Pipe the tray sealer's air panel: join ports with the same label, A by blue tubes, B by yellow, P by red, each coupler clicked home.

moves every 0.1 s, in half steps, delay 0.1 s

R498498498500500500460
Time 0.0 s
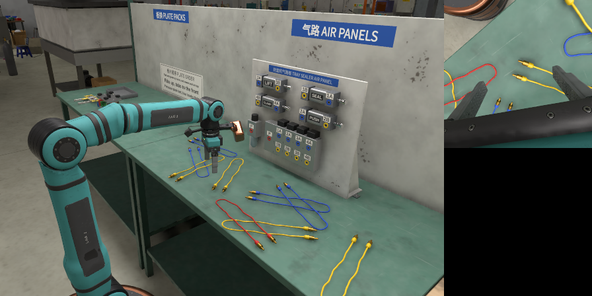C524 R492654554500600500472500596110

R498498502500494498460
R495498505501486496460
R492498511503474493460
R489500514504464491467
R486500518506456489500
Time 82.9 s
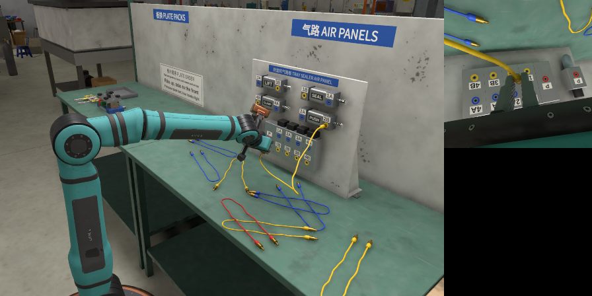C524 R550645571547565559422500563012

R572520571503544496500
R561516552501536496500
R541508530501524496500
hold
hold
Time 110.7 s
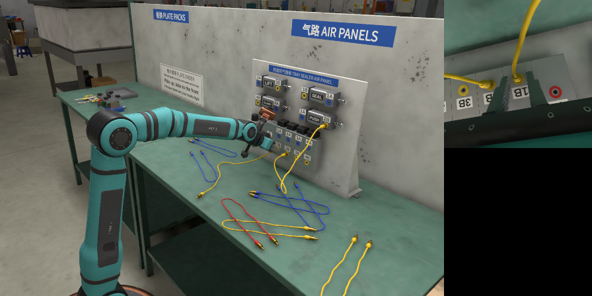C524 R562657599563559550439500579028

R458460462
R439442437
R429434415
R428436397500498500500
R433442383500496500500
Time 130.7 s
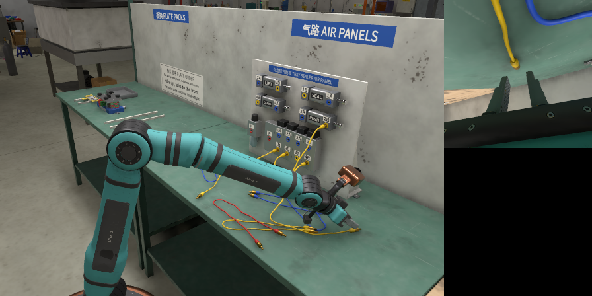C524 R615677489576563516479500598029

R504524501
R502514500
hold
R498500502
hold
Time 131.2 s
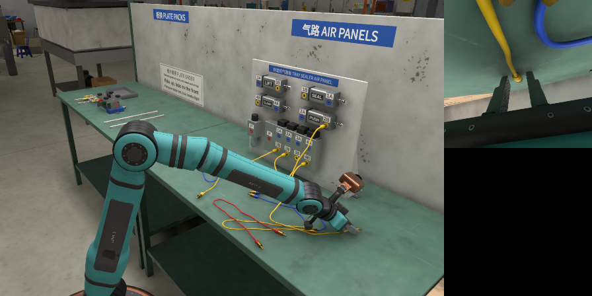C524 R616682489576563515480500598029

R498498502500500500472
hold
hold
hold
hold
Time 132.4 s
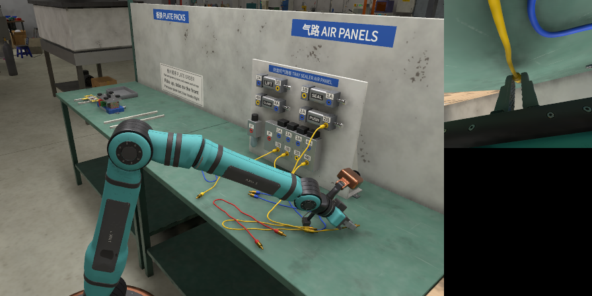C524 R612675488576563515480500598012

R428386480500496500500
R423378477500492500500
R421376479500490500500
R420378481500488500500
R417380488500488500500
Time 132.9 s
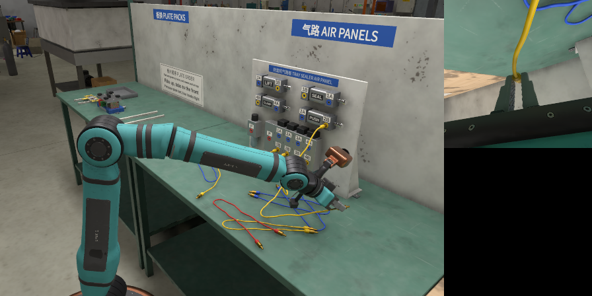C524 R597651484575563519475500597012

R413382500500488500500
R406386513500488500500
R403392528500488500500
R400400542500488502500
R399408558500486502500
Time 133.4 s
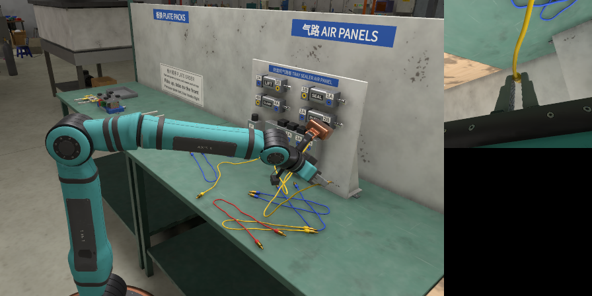C524 R579630486573563525467501594012

R399416570500486500500
R399426581502486500500
R400434587502488500500
R401442595502488500500
R404446600500486500500
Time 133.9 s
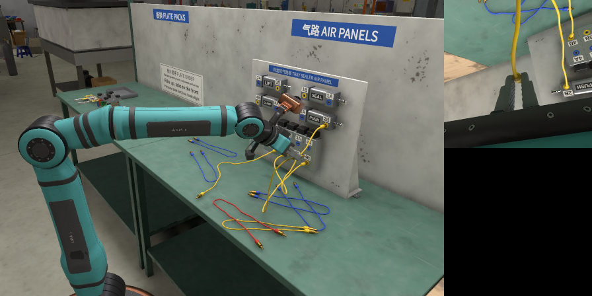C524 R559615502571563531459500591012

R405450606500486500500
R408454609500486500500
R412458611500486500500
R415460614502486500500
R418462619502486500500
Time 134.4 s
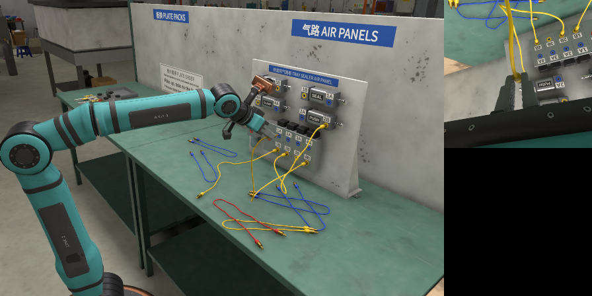C524 R541606524568563537451501587012

R424466624502488502500
R429468627500488502500
R434470632500486500500
R442474636502486500500
R447478639502486500500
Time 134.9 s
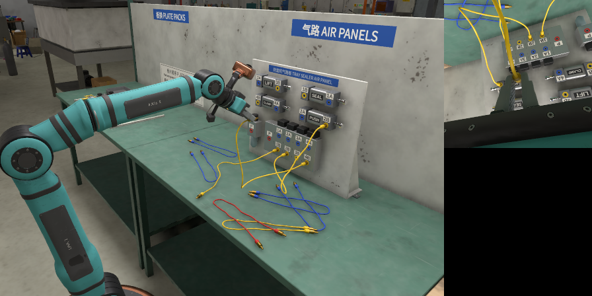C524 R526600552564564543443501582012

R457482640502488500500
R465486644500490500500
R474488646
R483492645
R488494646502498500500
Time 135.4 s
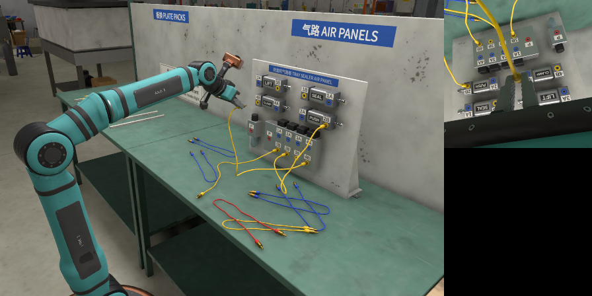C524 R520598580562564546440501580012

R497498644
R505502644
R518506642
R535512635
R549518625
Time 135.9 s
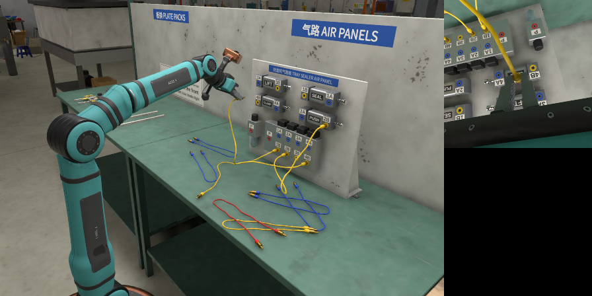C524 R524599609561564546439500579012

R557520598
R552518571
R535510539
hold
hold
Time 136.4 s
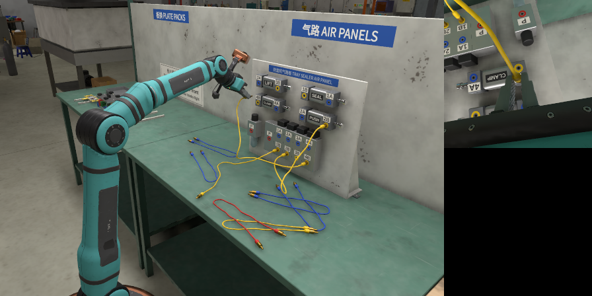C524 R532602621561564547439500579012

R500496498
hold
hold
hold
hold
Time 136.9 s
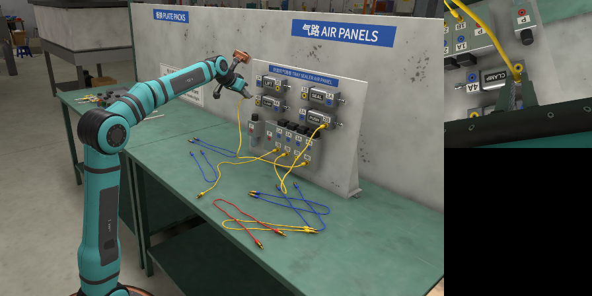C524 R532602621561564547439500579012

R499496494
hold
hold
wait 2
R502512500
R506528503
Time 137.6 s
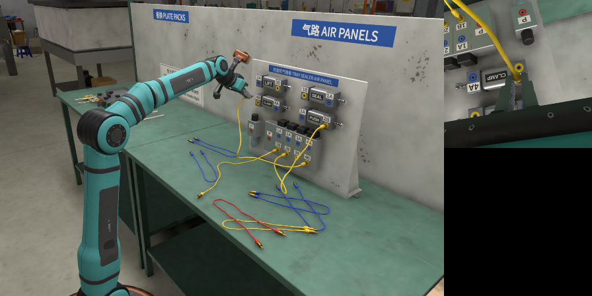C524 R532602621561564547439500579012

R509540508
R513540509
R513532509
R515522509
R515514509
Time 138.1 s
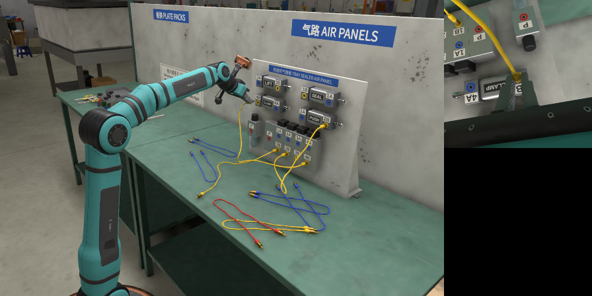C524 R535610623561564547439500579012

R515506509
R515502509
R515498509
R513496509
R511496506
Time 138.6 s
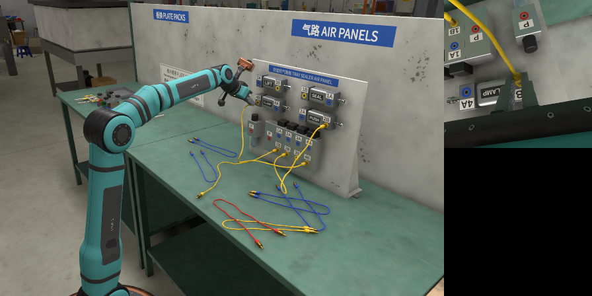C524 R538612625561564547439500579012

R511496506
R511498506
R509498506
hold
hold
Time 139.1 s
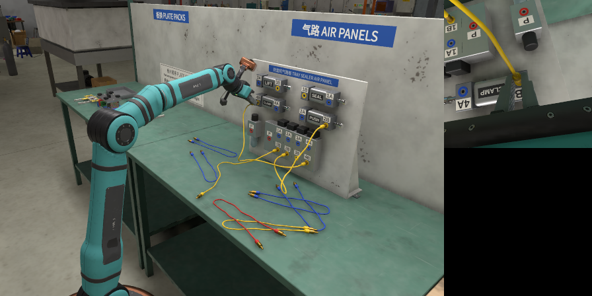C524 R539611626561564547439500579012

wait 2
R506498503502500498500
R509500506
R516500511
R520502514
R521502516
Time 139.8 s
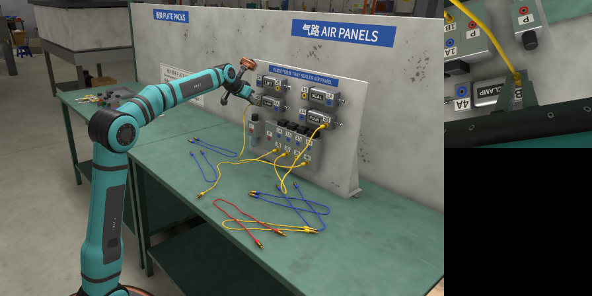C524 R540611627561564546439500579012

R520504514
hold
hold
R514504511
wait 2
R506500503
R496496497
R495496495
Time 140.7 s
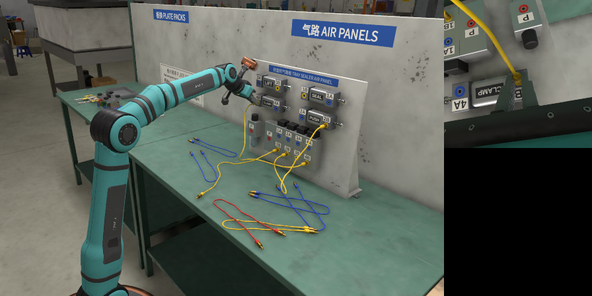C524 R541611627561564547439500579012

hold
hold
hold
hold
R495494495500500500516
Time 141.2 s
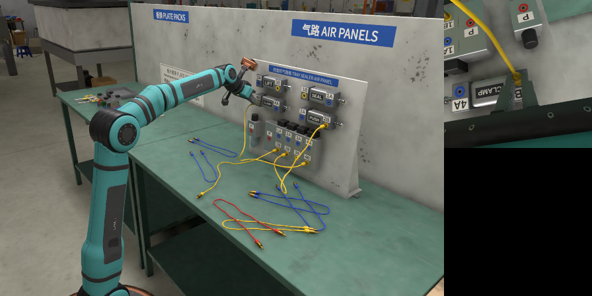C524 R541611627561563547439500579014

hold
hold
R498498498
R491490492
R477476481
R456456461
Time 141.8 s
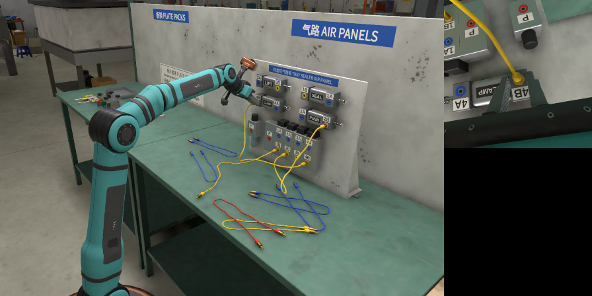C524 R540611627561564547439500579028

R435440437
R423438414
R416444395
R418458383
R422472373
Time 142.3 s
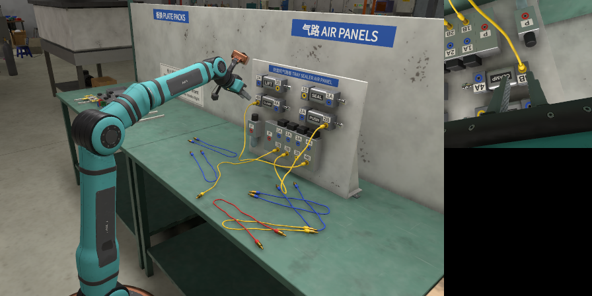C524 R527601613561563547439500579028

R427486368500500500500
R432496365
R437504362
R439510362
R441514361500504500500
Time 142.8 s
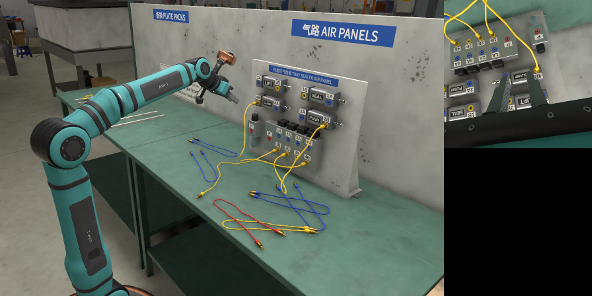C524 R513599587562563548439500579028

R443518359500512500500
R446520357500522500500
R450522354500532500500
R455524353498540500500
R459528352498544500500
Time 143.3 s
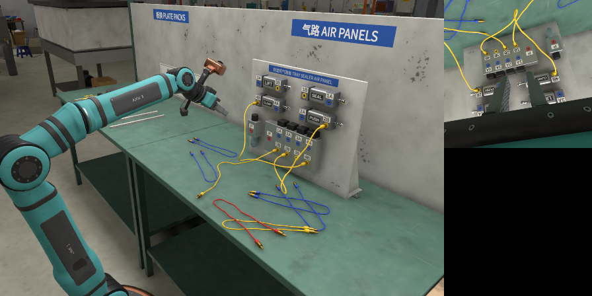C524 R503603558567562540449499586028

R469536352498544500500
R481542352500546500500
R499552355500546498500
R516562361500546498500
R537570371498546498500
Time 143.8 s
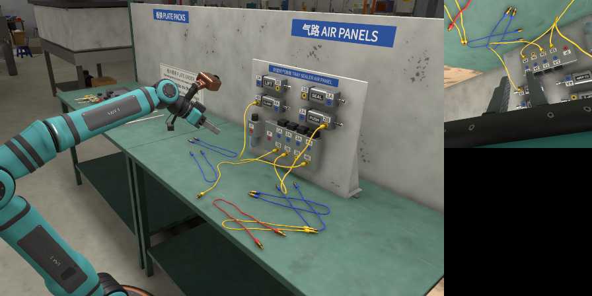C524 R499611529576562519477499597028

R557578383498544500500
R574582398498546500500
R588586413498546500500
R599588427498546498500
R605590439498546498500
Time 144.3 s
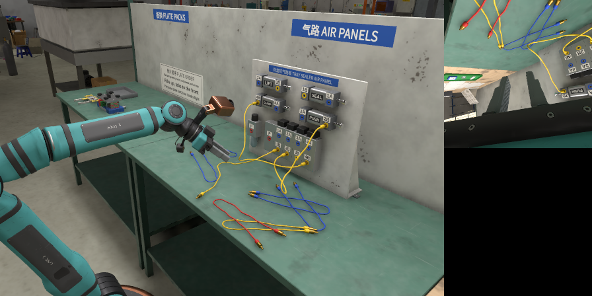C524 R514629506578562492510499599028

R608590445498544498500
R607592449498544500500
R605596451498544500500
R601598450498546498500
R595604451498546498500
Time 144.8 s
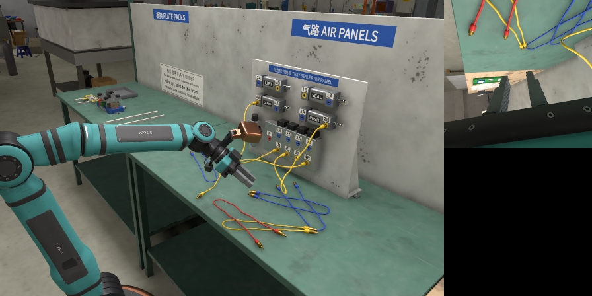C524 R533646496573562471537500593028

R586610453498546498500
R571608460498542498500
R549596469498536498500
R526570479498526500500
R510540488498516500500
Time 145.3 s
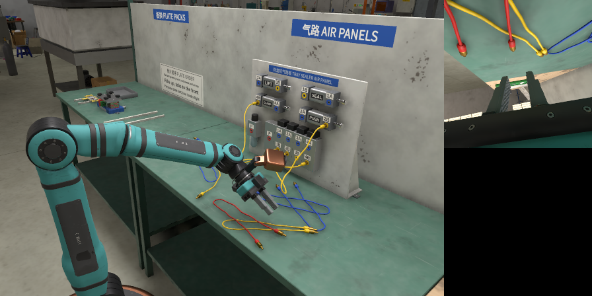C524 R548668488562560450563499578028

R503516494
hold
hold
hold
hold
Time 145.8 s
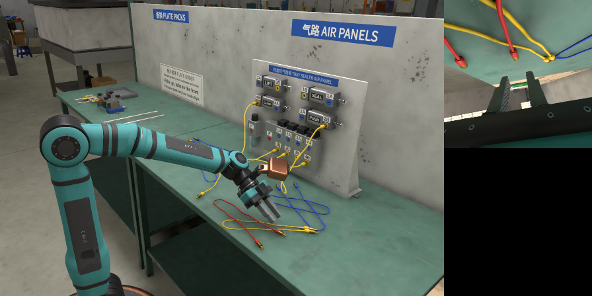C524 R549671487560560448565500576028

hold
R500500502
hold
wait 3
R501510496500500500492
R506522491
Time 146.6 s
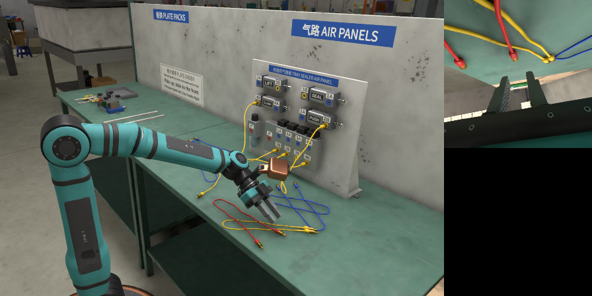C524 R549671488560560448565500576020

R509536487
R510542488
R508540491500502500500
R505532493
R499522494
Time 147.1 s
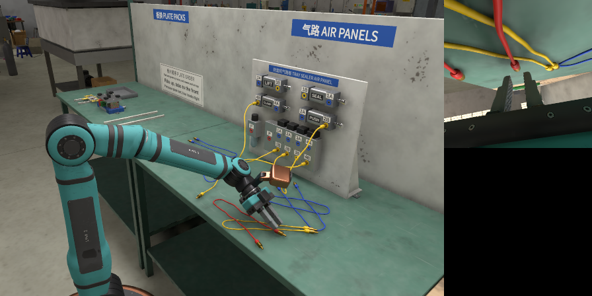C524 R551679486560560447566500575020

R494510491
R492502490
R491500492
R495504495
R496508497
